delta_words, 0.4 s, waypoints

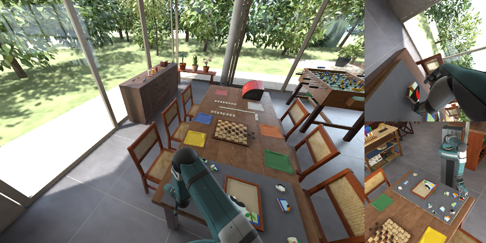R -71 936 449, 13 89 44, -85 -13 51, 37, tips 15 11 124, 15 83 126, 6 43 74. Base. Camera 1744, 0 61 80, 100 0 0

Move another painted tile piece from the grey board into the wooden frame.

R right 10 up 2 tipnear 17 cw 30 tipleft 27 open 1t500500500i500499500m500500499 B500500500
